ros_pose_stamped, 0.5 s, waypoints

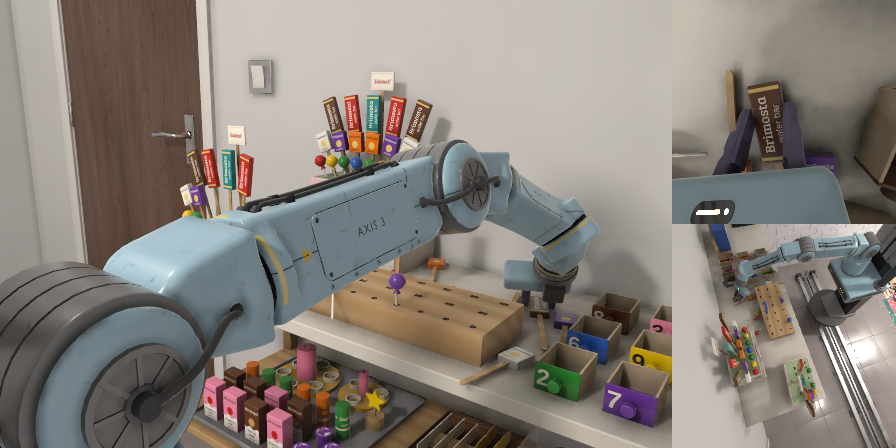R 874 -19 15, 53 22 -82, 40 -92 1, 31. Base. Camera -94 -319 391, 76 61 -25, 63 -78 1
pose: {position: {x: 0.8737, y: -0.0193, z: 0.0153}, orientation: {x: -0.933, y: -0.196, z: -0.298, w: 0.056}}
gripper: {position: 0.0313}
base: {forward: 0.0000, left: 0.0000, turn_left: 0.000}

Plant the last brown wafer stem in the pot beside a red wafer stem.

pose: {position: {x: 0.8739, y: -0.0192, z: 0.0214}, orientation: {x: -0.933, y: -0.196, z: -0.298, w: 0.056}}
gripper: {position: 0.0255}
